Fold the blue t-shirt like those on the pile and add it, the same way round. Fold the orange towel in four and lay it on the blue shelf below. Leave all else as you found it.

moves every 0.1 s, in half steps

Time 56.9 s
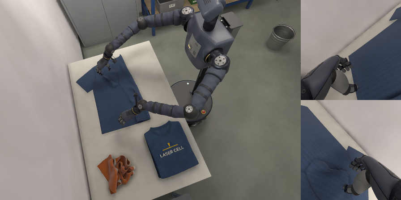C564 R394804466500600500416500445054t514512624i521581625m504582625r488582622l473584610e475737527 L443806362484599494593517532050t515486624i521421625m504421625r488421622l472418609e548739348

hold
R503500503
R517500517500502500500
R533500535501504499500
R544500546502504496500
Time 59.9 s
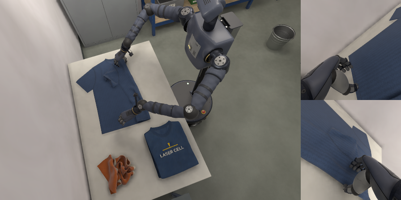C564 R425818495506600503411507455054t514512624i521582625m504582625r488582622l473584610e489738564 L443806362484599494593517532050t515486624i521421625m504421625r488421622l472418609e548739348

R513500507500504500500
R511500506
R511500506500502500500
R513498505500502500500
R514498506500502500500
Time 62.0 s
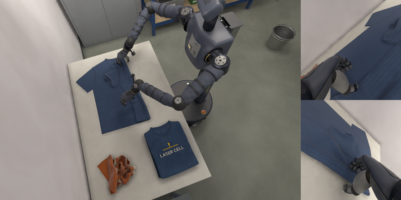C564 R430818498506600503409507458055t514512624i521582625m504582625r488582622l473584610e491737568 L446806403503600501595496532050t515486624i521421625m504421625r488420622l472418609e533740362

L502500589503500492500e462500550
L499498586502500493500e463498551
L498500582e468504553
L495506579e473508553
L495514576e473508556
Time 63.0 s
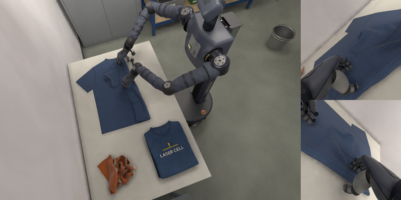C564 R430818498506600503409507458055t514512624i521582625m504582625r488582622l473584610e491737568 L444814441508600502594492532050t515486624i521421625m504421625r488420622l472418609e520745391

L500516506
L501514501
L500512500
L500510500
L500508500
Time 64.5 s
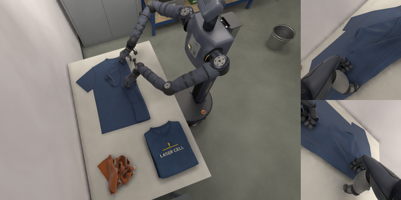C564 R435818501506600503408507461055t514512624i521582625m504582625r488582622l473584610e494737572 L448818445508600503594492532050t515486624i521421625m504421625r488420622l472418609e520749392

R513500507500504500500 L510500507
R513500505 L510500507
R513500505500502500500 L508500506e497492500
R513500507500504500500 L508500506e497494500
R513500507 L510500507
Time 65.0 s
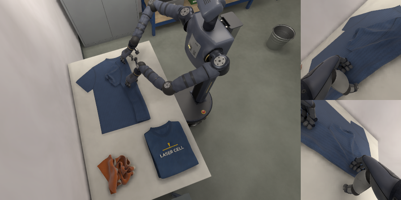C564 R438818503507600503407507464055t514512624i521582625m504582625r488582622l473584610e496737574 L450818447508600503594492532050t515486624i521421625m504421625r488420622l472418609e520748392

R513500507500502500500 L511500509
R511500506500502500500e504490507 L510500507
R513500505500502500500 L510500507
R511498506500504500500 L510500507
R513500507 L510500507
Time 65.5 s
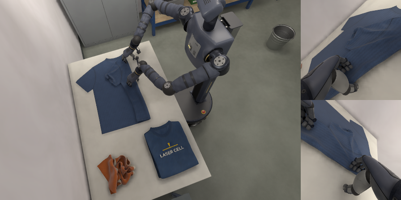C564 R441818504506600502406507467055t514512624i521582625m504582625r488582622l473584610e498735576 L453818449508600503594492532050t515486624i521421625m504421625r488420622l472418609e520749392

R511500506500502500500 L508500506
R507500504 L504500504
L501500501
hold
hold
R499490499
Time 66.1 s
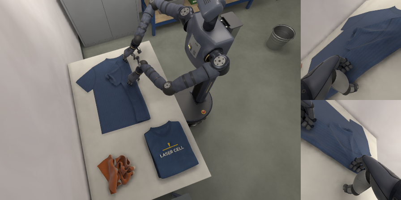C564 R443818505506600502406507467055t514512624i521582625m504582625r488582622l473584610e499735577 L454818450508600503594492532050t515486624i521421625m504421625r488420622l472418609e520749392

R499478499
R496476498
R493480496
R490486496501500499500
R487490493
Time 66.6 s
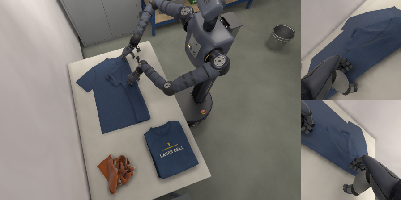C564 R441813504507600503406508467055t514512624i521582625m504582625r488582622l473584610e498734577 L454818450508600503594492532050t515486624i521421625m504421625r488420622l472418609e520749392

R481494483
R475496474
R471498467
R470498465
R475500474
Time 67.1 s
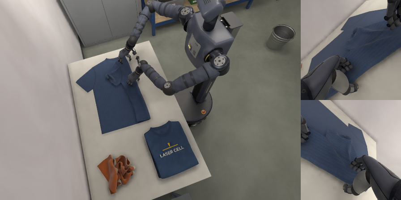C564 R434812497507600503406508467055t514512624i521582625m504582625r488582622l473584610e493735570 L454818450508600503594492532050t515486624i521421625m504421625r488420622l472418609e520749392

R481500485
R486504491
R489510494
R492516497
R493520498
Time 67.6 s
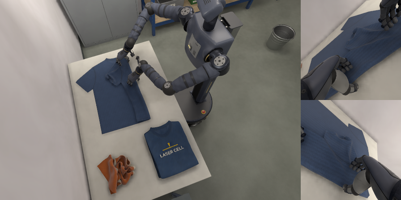C564 R430815495507600503406508467055t514512624i521582625m504582625r488582622l473584610e490737566 L454818450508600503594492532050t515486624i521421625m504421625r488420622l472418609e520749392

R496522498
R499522499
R504514502 L503500500
R510504504 L506502503
R513500507e505490511 L506502503
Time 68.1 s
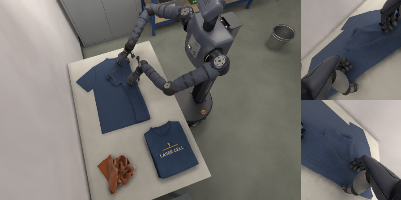C564 R431818495507600503406507467055t514512624i521582625m504582625r488582622l473584610e490739566 L454818450508600503594492532050t515486624i521421625m504421625r488420622l472418609e521749392

R514500509 L506500503
R513500507i500499500m501499500 L506500503i500501500
R511500506 L506500503
R511500506 L506500503
R513500507m500499500 L506500503t500499500m500501500
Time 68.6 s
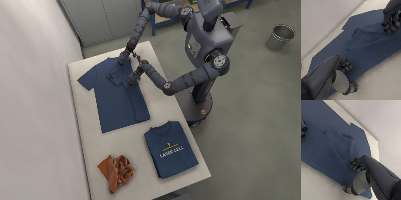C564 R434818497507600503406507467054t514512624i521581625m505581625r488582622l473584610e492738568 L456818451508600503594492532050t515486624i521421625m504421625r488420622l472418609e521749392

R514500506 L504500504
R511500506 L504500504
R511502506 L506500503
R513502507 L506500503
R513500507m499500500 L506500503
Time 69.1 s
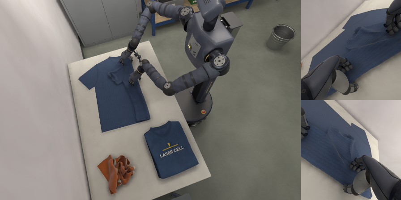C564 R437819499507600503406507467054t514512624i521581625m504581625r488582622l473584610e494738571 L457818452508600503594492532049t515485624i521421625m504421625r488420622l472418609e521750392

R513500507
R513500507 L503500503
R511500506 L506500503
R511500506 L507500504
R513500505 L506500503i500499500
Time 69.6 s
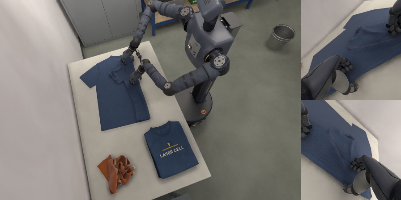C564 R441818501507600503406507467054t514512624i521581625m504581625r488582622l473584610e495737573 L458818453508600503594492532049t515485624i521422625m504421625r488420622l472418609e521750392

R514500506 L504500502
R513500507m501500500 L504500502
L503500503
L501500501
hold
hold
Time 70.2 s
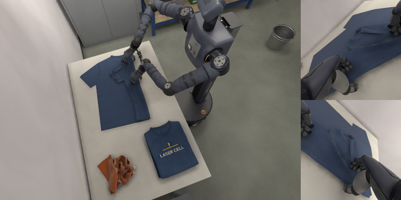C564 R442818502507600503406507467054t514512624i521581625m504581625r488582622l473584610e497737575 L459818453508600503594492532049t515485624i521421625m504421625r488420622l472418609e521750392

Lm500499500
R500494500 L500494500
R500484500m499500500 L500484500499502501500i500501500
R500474500 L500474500498506504500i501500500
R501466499497502500500 L501468499497508506500i501500500e496480487
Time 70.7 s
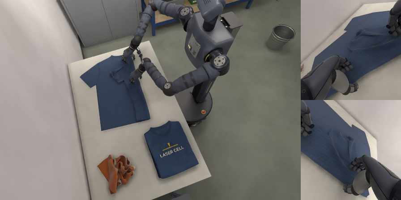C564 R442814502507600503406508468054t514512624i521581625m504581625r488582622l473584610e497735575 L459814453506600502595494530049t515485624i521421625m504421625r488420622l472418609e521749391

R501462499 L503466500498508504500t500501500i500499500e495476486
R501462501 L501464501498510504500
R506464503 L499464501498514504500r500499500l500499500
R510466507 L496466501498516504500
R520470512 L494470503500516503500t500501500i500499500m500499500r500499500
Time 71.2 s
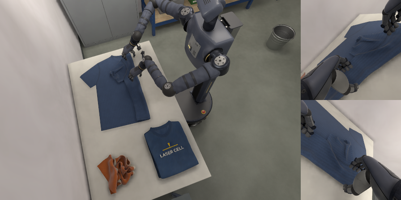C564 R444805503507600502405507468054t514512624i521581625m503581625r488582622l473584610e499732578 L458805453502600500598498518050t515486624i521420625m504421625r488420622l472418609e520743387

R528472518 L493472504500518503500r500499500
R532474519 L491474505500518503500t500502500i500499500m500498500r500498500l500499500
R533478521 L490478507501518501500i500499500r500499500
R533484521 L489482505501516501500i500499500r500499500l500498500
R531490518 L490486504501514501500
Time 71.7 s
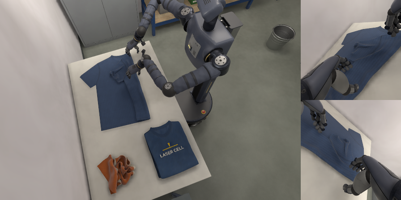C564 R453799508507600502405507468054t514512624i521581625m503581625r488582622l473584610e507728585 L456799455500600500600500502054t515488624i521419625m504419625r488418622l472416609e520739385

R521494513 L493492504500510500500
hold
R503500500 L500500500500502500500
hold
hold
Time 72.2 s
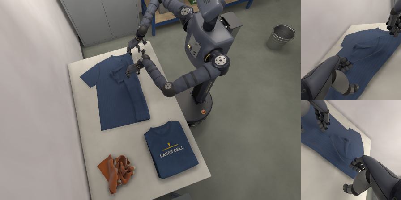C564 R455798509507600502405507468054t514512624i521581625m503581625r488582622l473584610e509727587 L455798455500600500600500498054t515488624i521419625m504419625r488418622l472415609e520739384

hold
L500500500 B501500500
B507500499
B518500497
B532500495
B544500493
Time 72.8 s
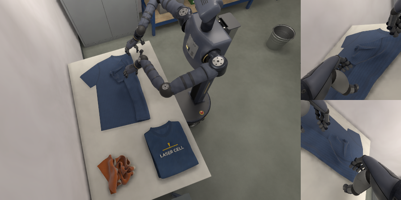C564 R449798508506600501405507469054t514512624i521581625m503581625r488582622l473584610e503727585 L449797454500600500600500497054t515488624i521419625m504419625r488418622l472415609e512739382

B552500491
B558499490
B562499489
B562499490
B558499492
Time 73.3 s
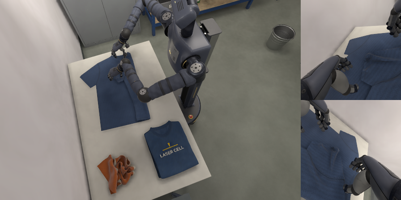C564 R420798502507600501404507472054t514512624i521581625m503581625r488582622l473584610e477727578 L417798448500600500600500493054t515488624i521419625m504419625r488418622l472415609e478739375

B552500493
B544500494
B533500494
B520500495
R506496503
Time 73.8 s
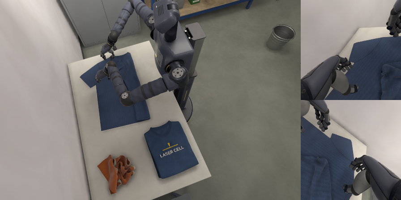C564 R399799499508600501404508475054t514512624i521581625m503581625r488582622l473584610e459727573 L396799445501600500600499491054t515488624i521419625m504419625r488418622l472415609e456739370

hold
hold
hold
hold
hold
